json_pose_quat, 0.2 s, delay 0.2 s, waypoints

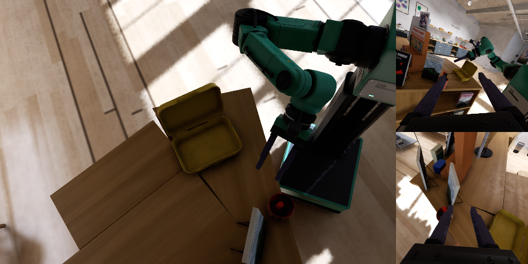R 433 -287 1197, 69 -16 -71, -23 -97 -1, 42. L 376 64 1260, 9 -99 -7, -89 -11 44, 80. Camera 653 -309 1923, -33 -23 -92, -35 93 -11
{"right": {"position": [0.433, -0.287, 1.197], "rotation": [0.041, 0.918, -0.107, 0.380], "gripper": 0.042}, "left": {"position": [0.376, 0.064, 1.260], "rotation": [0.561, 0.636, -0.361, 0.386], "gripper": 0.080}}

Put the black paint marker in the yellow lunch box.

{"right": {"position": [0.429, -0.222, 1.130], "rotation": [0.043, 0.927, -0.111, 0.355]}, "left": {"position": [0.376, 0.063, 1.260], "rotation": [0.562, 0.636, -0.362, 0.387]}}
